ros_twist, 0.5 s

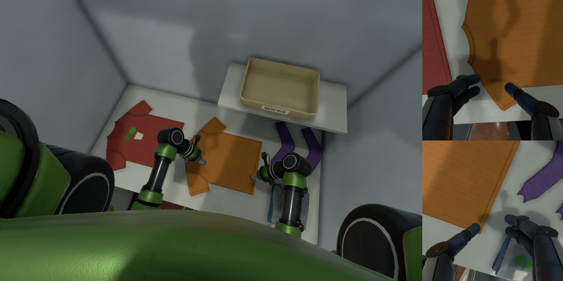R 320 -181 122, 16 -2 -99, 41 -91 8, 40, tips 0 -29 146, 12 28 146, -12 28 146. L 335 140 124, 9 1 -100, -26 -97 -3, 40, tips 0 29 145, 12 -28 147, -12 -28 147. Base. Camera 89 11 966, 39 7 -92, 19 -98 0

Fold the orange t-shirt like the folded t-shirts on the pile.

right_twist: {linear: {x: -0.031, y: 0.010, z: 0.056}, angular: {x: 0.04, y: 0.04, z: -0.25}}
right_gripper: {position: 0.040}
right_thumb: {thumb_x: 0.000, thumb_y: 0.000, thumb_z: 0.000}
right_index: {index_x: 0.000, index_y: 0.000, index_z: 0.000}
right_middle: {middle_x: 0.000, middle_y: 0.000, middle_z: 0.000}
left_twist: {linear: {x: -0.102, y: -0.031, z: 0.001}, angular: {x: -0.02, y: 0.14, z: 0.27}}
left_gripper: {position: 0.040}
left_thumb: {thumb_x: 0.000, thumb_y: 0.000, thumb_z: 0.000}
left_index: {index_x: 0.000, index_y: 0.000, index_z: 0.000}
left_middle: {middle_x: 0.000, middle_y: 0.000, middle_z: 0.000}
cmd_vel: {linear: {x: 0.000, y: 0.000}, angular: {z: 0.000}}
